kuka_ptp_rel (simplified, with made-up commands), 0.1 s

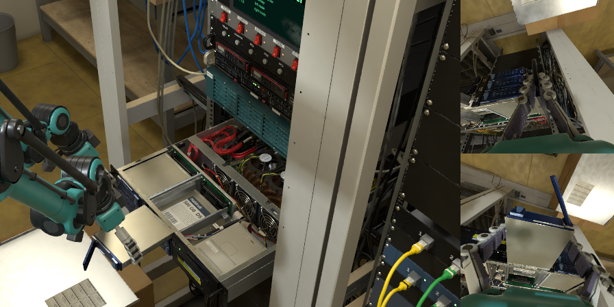R joints -40 40 145 -9 78 37, 489 158 63, 25 2 -97, -7 100 0, 111. L joints 25 39 154 12 66 -27, 573 374 58, 45 0 -89, 0 100 0, 7. Torso joints 254. Camera 78 -712 1125, 48 59 -64, 79 -61 3

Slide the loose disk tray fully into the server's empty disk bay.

R: PTP_REL {A1 0.17, A2 0.00, A3 -0.07, A4 0.04, A5 -0.03, A6 -0.18}
R: GRIP(101.4)
L: GRIP(0.1)
